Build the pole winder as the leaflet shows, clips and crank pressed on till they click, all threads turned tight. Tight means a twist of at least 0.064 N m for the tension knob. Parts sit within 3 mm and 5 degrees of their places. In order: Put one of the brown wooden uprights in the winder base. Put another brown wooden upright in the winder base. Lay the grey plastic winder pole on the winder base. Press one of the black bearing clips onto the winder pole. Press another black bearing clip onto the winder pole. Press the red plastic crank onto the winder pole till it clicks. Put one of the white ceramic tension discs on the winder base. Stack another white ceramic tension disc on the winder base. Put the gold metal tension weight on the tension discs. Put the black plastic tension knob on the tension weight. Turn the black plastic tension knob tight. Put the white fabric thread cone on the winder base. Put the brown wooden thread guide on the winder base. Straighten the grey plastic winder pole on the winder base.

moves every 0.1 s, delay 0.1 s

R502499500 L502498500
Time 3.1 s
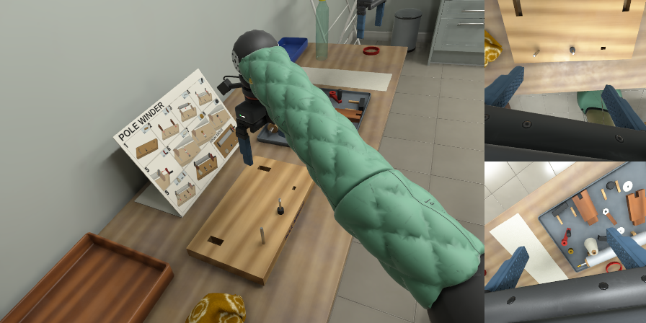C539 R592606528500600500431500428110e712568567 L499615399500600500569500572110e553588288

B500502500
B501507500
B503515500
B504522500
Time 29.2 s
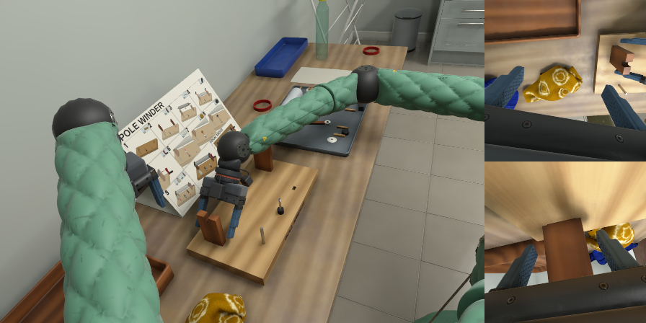C539 R460664387466570437588500452084e585631492 L434615353500600500569500572110e488588242

R516474530502500499497
R519473539505500499500
R522476547507500498500
R524477552509501498500
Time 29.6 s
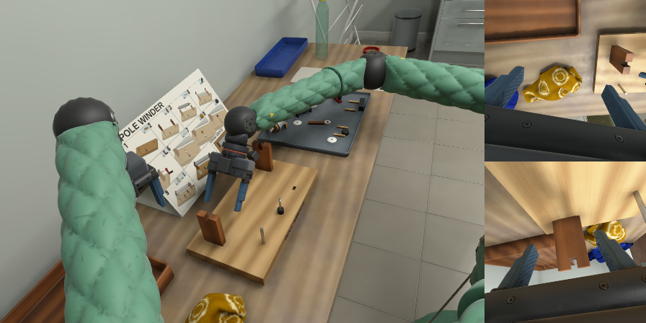C539 R468654403467575442588502452081e594622502 L434615353500600500569500572110e488588242

R525480555510501498500
R526481558510500498500
R526484559510500497496
R527486559510501497500
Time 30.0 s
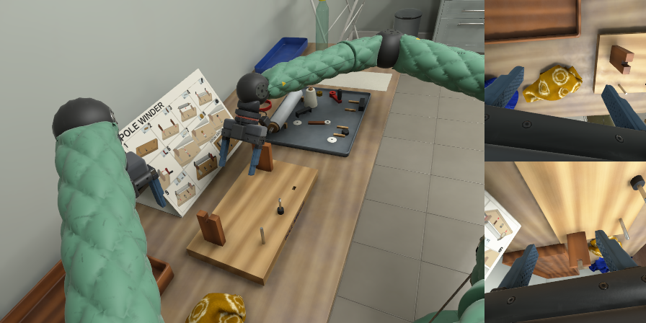C539 R479646428469583454587506452077e608611512 L434615353500600500569500572110e488588242

R527487560510501497500
R527488559510500497500
R527489560510500497497
R527489561510500498500
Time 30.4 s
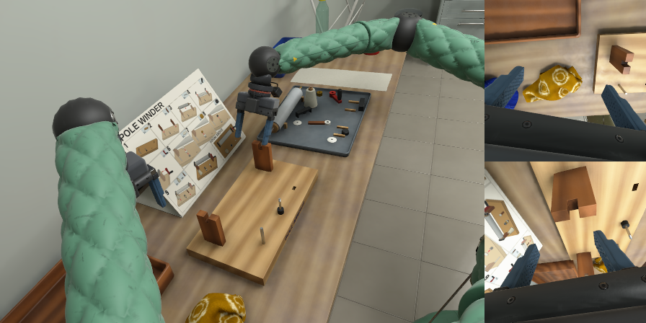C539 R491641453472590467587510452074e623604520 L434615353500600500569500572110e488588242

R527490561510501498500
R527490561511501497500
R528490561511501497496
R527491559510501497500
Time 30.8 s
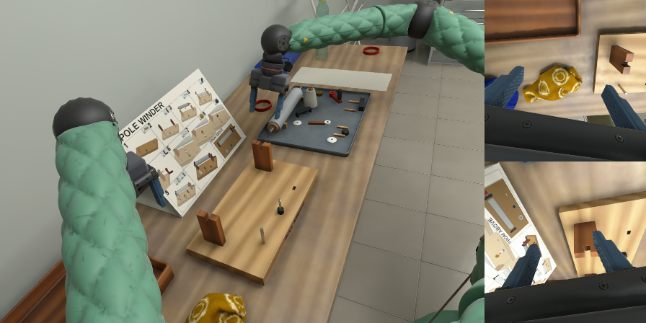C539 R502638480475595481587514453070e637598525 L434615353500600500569500572110e488588242

R527492559510500497500
R527494561510500497500
R527496560510501497500e522494505
R528499562510501497500e522495505
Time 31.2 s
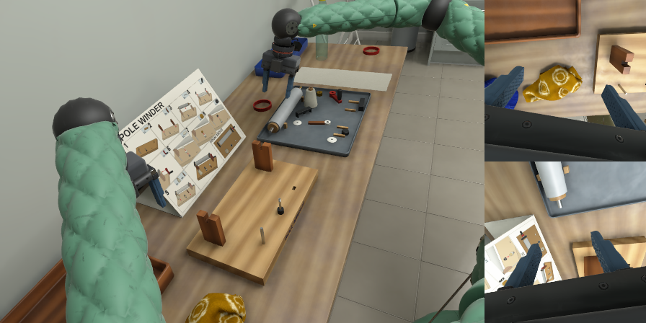C539 R514636506479598495587516454070e650594528 L434615353500600500569500572110e488588242

R526502557510500497500e518498504
R521512549509500498500
R515522538506501499500
R508525523504501499500
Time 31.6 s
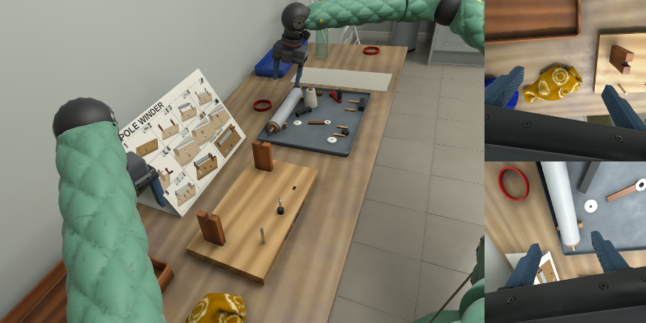C539 R523641527482598507588519456070e659595530 L434615353500600500569500572110e488588242

R503520509
R501510500
hold
hold
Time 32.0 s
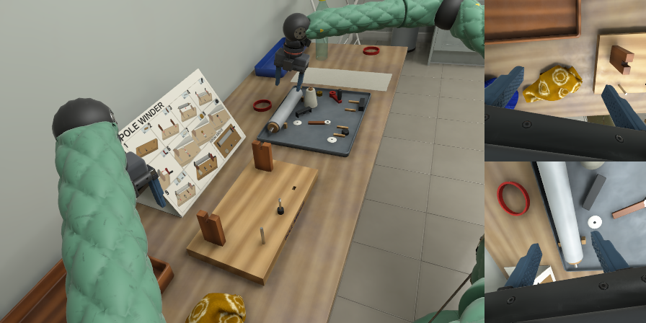C539 R523647529483598509588519456070e660598531 L434615353500600500569500572110e488589242

R501499500
hold
hold
R500505501
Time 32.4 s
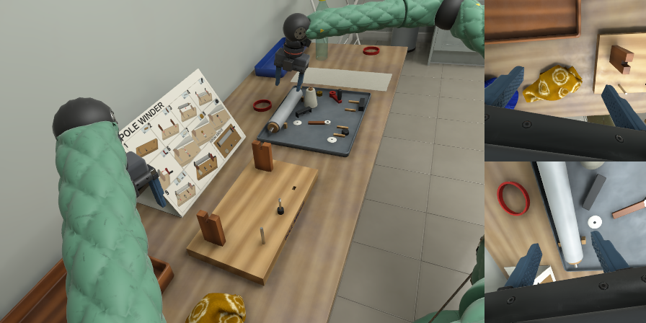C539 R523647529483598509588519456070e660598531 L434615353500600500569500572110e488588242

R499513501
R498522502
R497526503
R496529503
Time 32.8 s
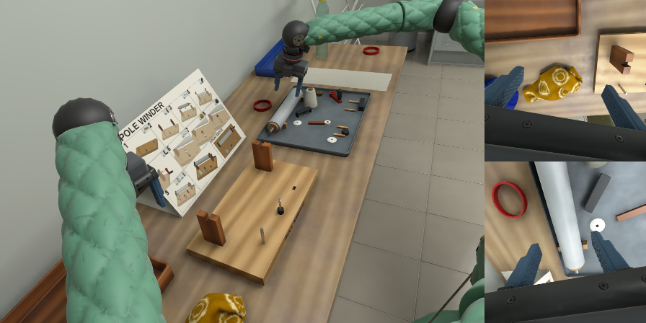C539 R522656530483598509588519456070e658602531 L434615353500600500569500572110e488588242

R496528503e487513499
R497526502
R497526502
R497522502
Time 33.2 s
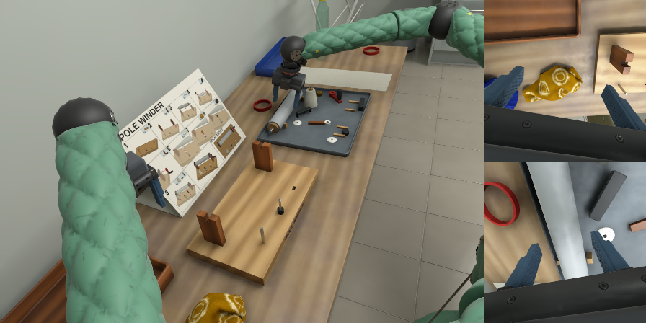C539 R520668531483598509588519456070e656607532 L434615353500600500569500572110e488588242

R498516501
R499514501
R499512501
R499509501
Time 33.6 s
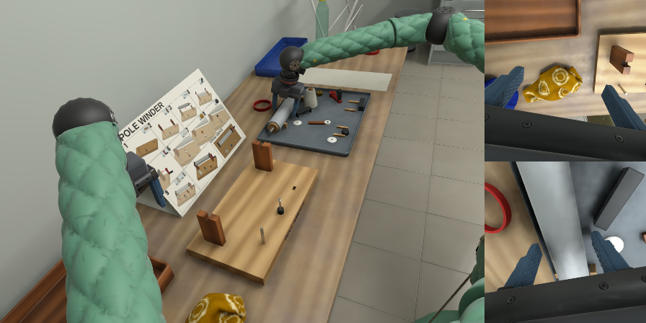C539 R518675532483598509588519456070e655610532 L434615353500600500569500572110e488588242

R499507500
R500504500
hold
hold
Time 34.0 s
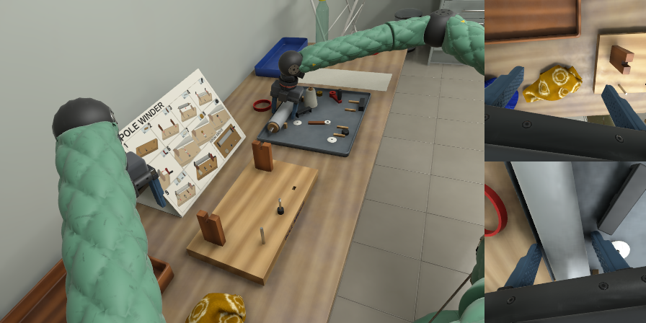C539 R518678532483598509588519456070e654612532 L434615353500600500569500572110e488588242

R502498500500499500460
R502498500500499500460
R501498500500500501460
R501498500500500501460
R501499500500500500490
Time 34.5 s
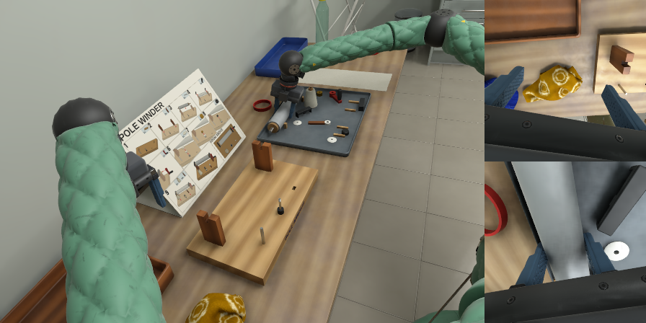C539 R518678532483598509588519457049e654612532 L434615353500600500569500572110e488588242

R501499500500500500490
R501499500500500500490
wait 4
R501491500
R501483499
R500473497
